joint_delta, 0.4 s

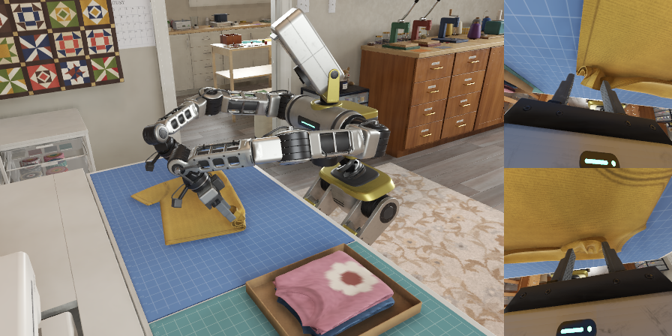R joints 101 19 -110 56 122 -111 28, 471 -169 820, -53 -7 -85, 14 -99 -1, 50. L joints 101 7 -115 47 127 -112 25, 474 114 819, -54 13 -83, -23 -97 0, 50. Torso joints 228. Base. Camera 865 993 1395, -43 -80 -42, -87 49 -3

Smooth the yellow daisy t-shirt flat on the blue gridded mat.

R533505516485457524460500 L520470516425472503463500 B500500500
